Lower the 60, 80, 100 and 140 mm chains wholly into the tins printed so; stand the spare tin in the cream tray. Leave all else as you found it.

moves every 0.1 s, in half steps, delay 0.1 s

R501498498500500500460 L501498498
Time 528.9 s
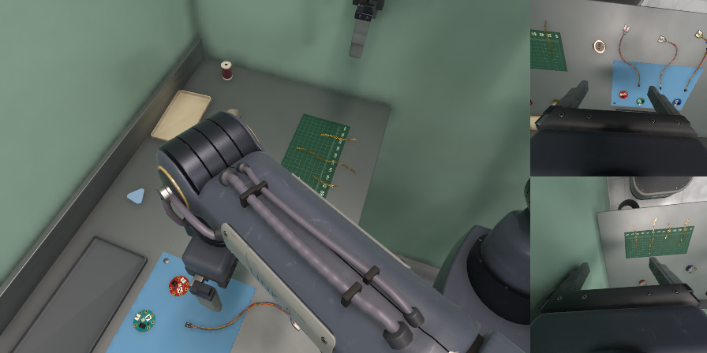C556 R542603393500600500463500407110e608547350 L487621293500600500463500407110e537552234

R498506490500502500460 L499498493
R493516481500504500460 L498498486
R488530468500506500500 L495500478
R483544455500508500500 L491500472
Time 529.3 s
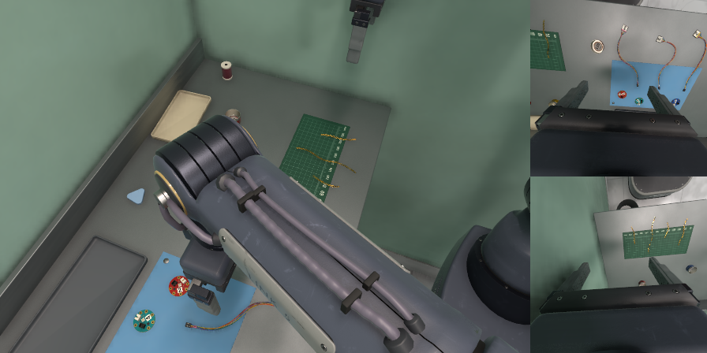C556 R541606389500600500460500408095e608547350 L486621291500600500462500407110e537552232

R476554445502510501460 L488500468
R471562437502510501460 L489498466
R470564434500512500462 L488498464
R470564434499512502500 L487498461
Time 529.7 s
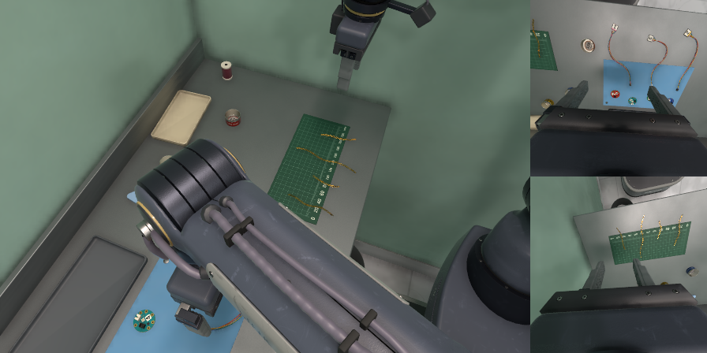C556 R535620377501600500453501412037e606547348 L483621284500600500463500407110e538551229

R470566434499512502500 L487498461
R472566435500512500500 L487498461
R471564437500512500500 L486500463
R471566437499512502500 L486500463
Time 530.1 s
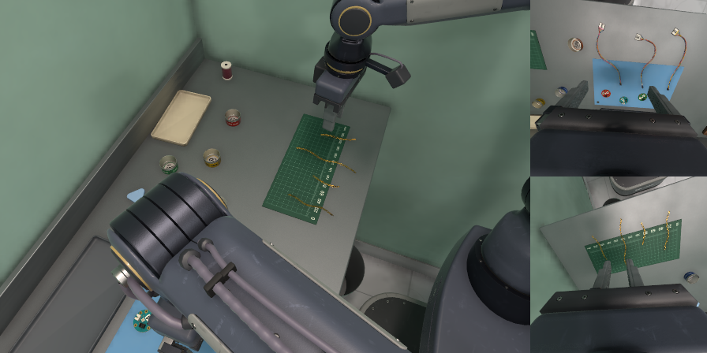C556 R528634363501600500445501416028e600548348 L480621276500600500462500407110e538551225

R473564442499512502500 L488498464
R478556451500510500500 L491498467
R484542462500508500500 L493498473
R490530474 L492498479
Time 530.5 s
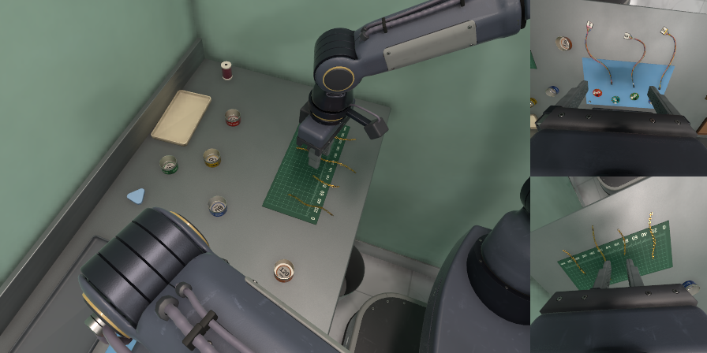C556 R523646352501600500439501421028e591550346 L477621269500600500463500407110e539550221

R495516487499502502500 L495498487
R500506496
hold
L503500499
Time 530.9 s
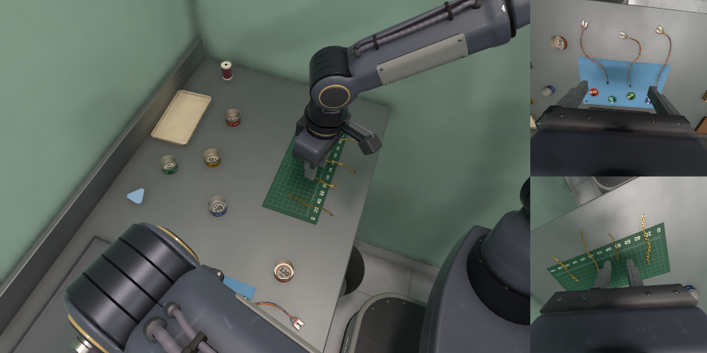C556 R522649351500600500438500421028e590550346 L477621268500600500463500407110e538550221

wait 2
L503498499
R503498499 L503496499
hold
L503498499
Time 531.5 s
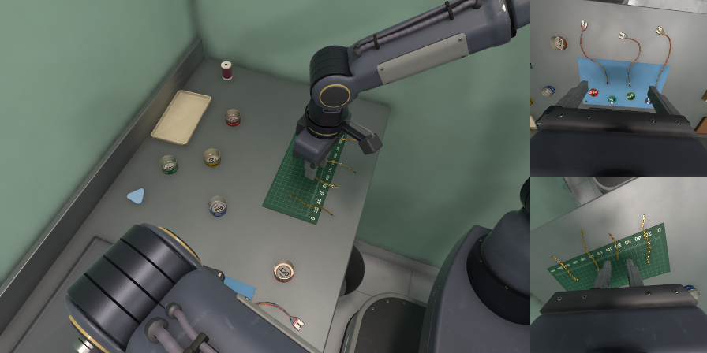C556 R523649351500600500438500421028e590550346 L477621267500600500463500407110e539550221

hold
hold
R500510500
R499522502
R501526503
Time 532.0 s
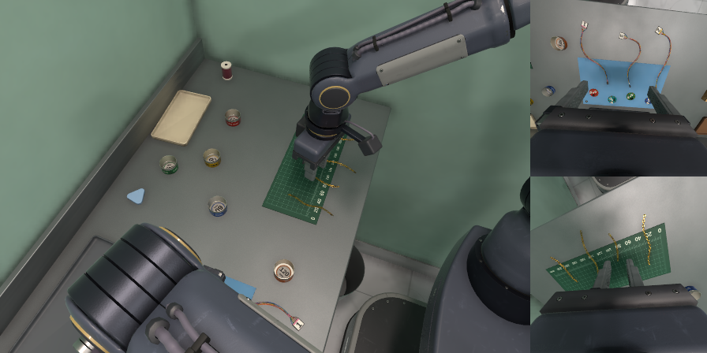C556 R522652351500600500438500421028e589551346 L477621267500600500463500407110e539550221

R501522503
R502516501
R500510500
R501504498
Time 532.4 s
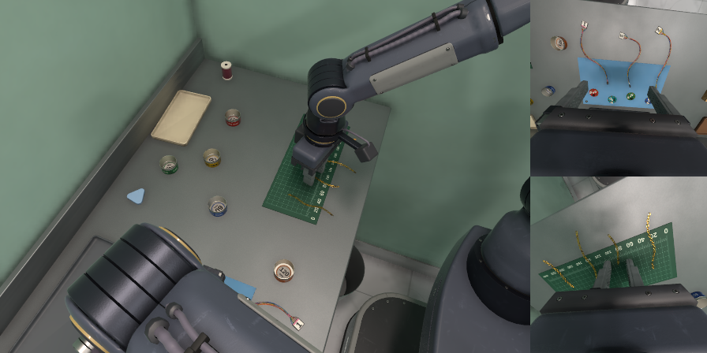C556 R522655351500600500438500421028e587552347 L477621267500600500463500407110e539550221

hold
hold
R502498501500500500472
hold
hold
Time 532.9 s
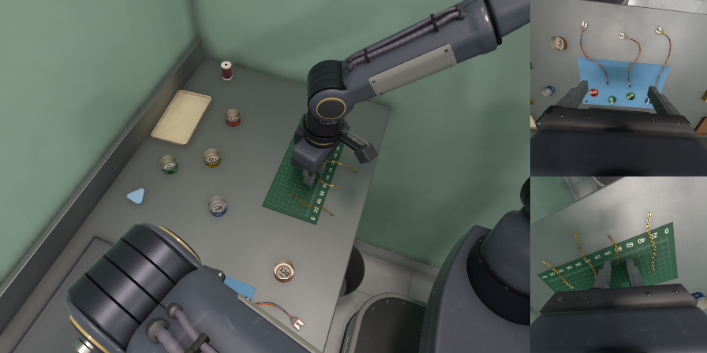C556 R522655351500600500438500421017e586552347 L477621267500600500463500407110e539550221

R501500498
hold
hold
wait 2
R508492497
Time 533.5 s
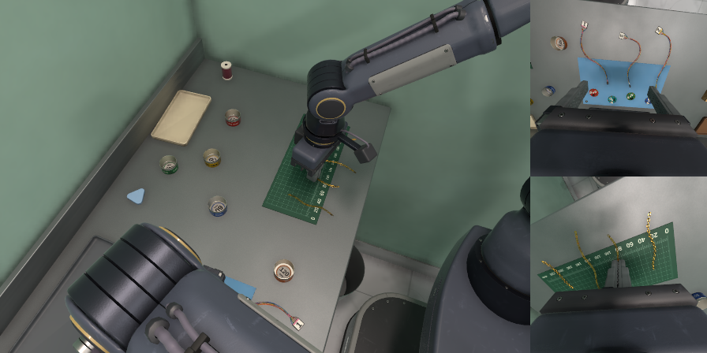C556 R522655351500600500438500421001e586552347 L477621267500600500463500407110e539550221

R516484494
R525476489
R530474487
R531470485
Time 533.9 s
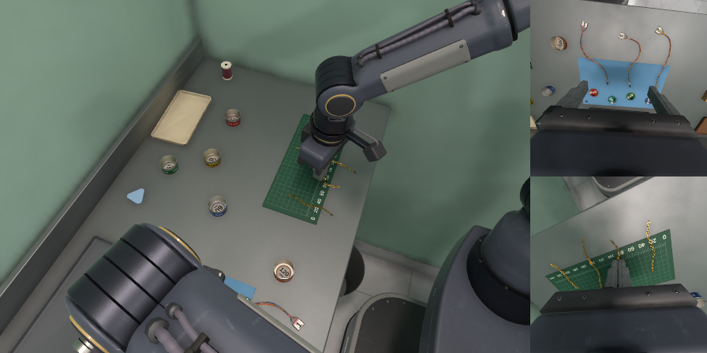C556 R527651349500600500438500421001e592549346 L477621267500600500463500407110e539550221

R531470485
R525470489
R519468491
R511462494
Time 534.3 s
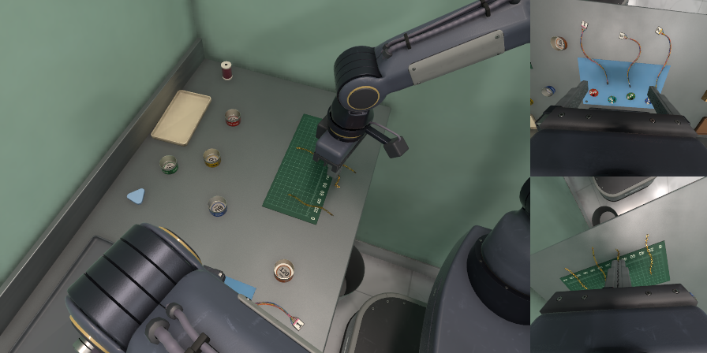C556 R532645347500600500438500421001e600547345 L477621267500600500463500407110e539550221

R505456498
R500458500
R500464500
R503480499
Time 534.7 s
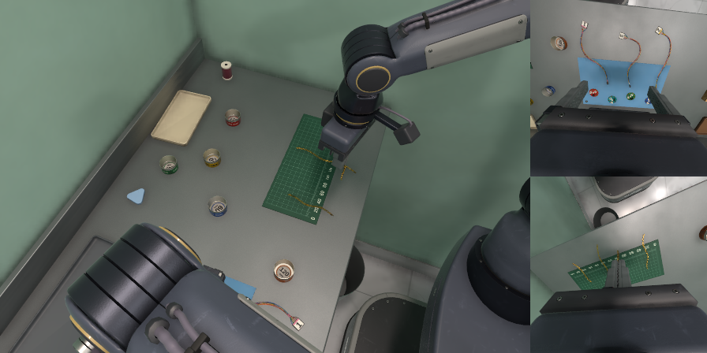C556 R532636347500600500438500421001e604546344 L477621267500600500463500407110e539550221

hold
hold
hold
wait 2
R495498498
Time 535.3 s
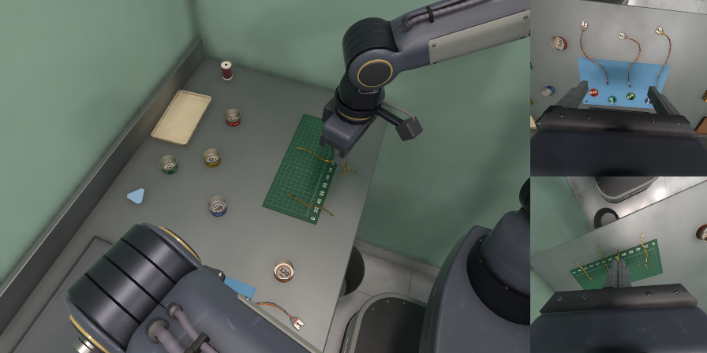C556 R532636347500600500438500421001e604546344 L477621267500600500463500407110e539550221

R485498495
R467498492
R448498490
R428500485
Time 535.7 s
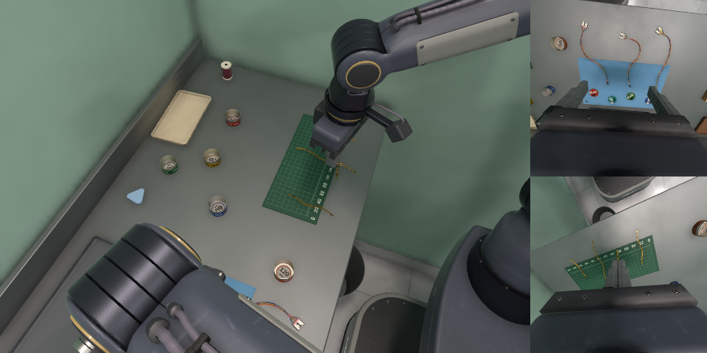C556 R523635345500600500438500421001e598547344 L477621267500600500463500407110e539550221

R412500482
R403500481
R397498480
R393498478
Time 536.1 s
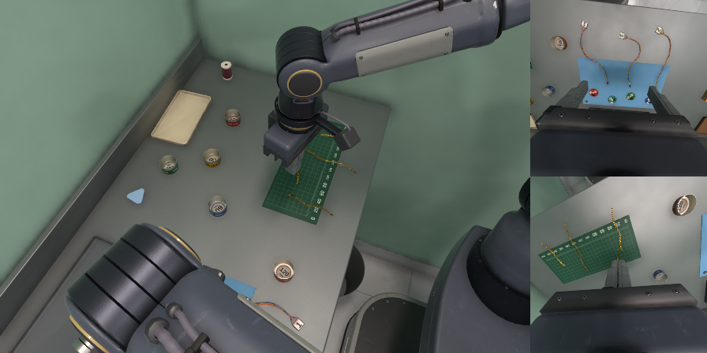C556 R504636342501600500438500421001e579553341 L477621267500600500463500407110e539550221

R396500477
R398500478
R407500482
R421500484
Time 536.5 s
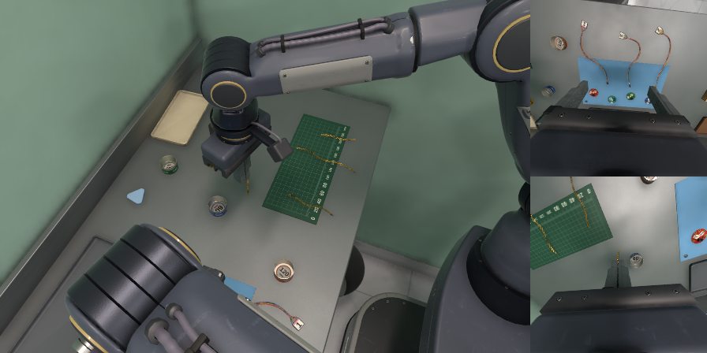C556 R481636337501600500438500421001e560565336 L477621267500600500463500407110e539550221

R438498487
R459498493
R477498496
R492498499
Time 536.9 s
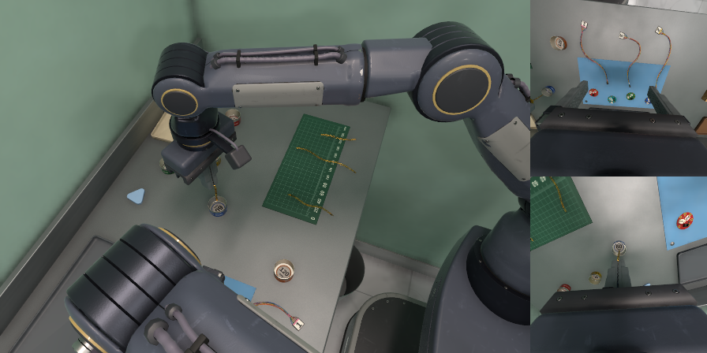C556 R472636335500600500438500421001e551574333 L477621267500600500463500407110e539550221

hold
hold
hold
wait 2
R502510501
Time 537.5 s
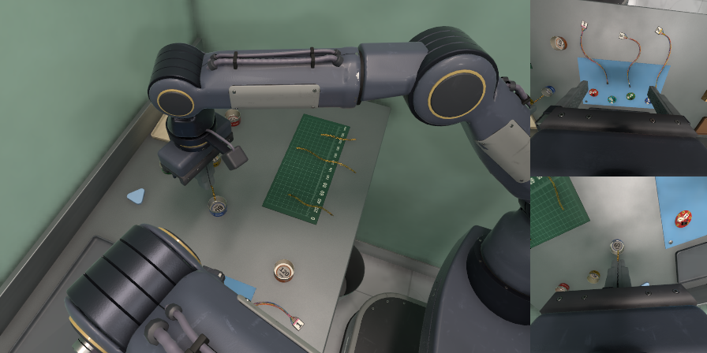C556 R472636335500600500438500421001e551574333 L477621267500600500463500407110e539550221

R504524502
R504538500
R506542501
R506540501
